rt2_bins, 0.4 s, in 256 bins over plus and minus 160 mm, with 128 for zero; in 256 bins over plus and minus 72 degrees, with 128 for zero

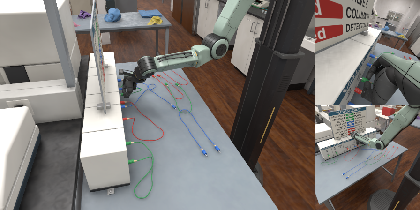R 685 9 75, 35 2 -94, 6 -100 0, 0, tips 22 43 129, 25 67 131, 8 53 77, -14 51 68. Base. Camera 685 953 680, -15 -80 -58, -98 18 0

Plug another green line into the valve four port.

0 139 129 129 128 128 129 255 128 128 128 128 128 128 128 128 128 128 128 128 128 128 128
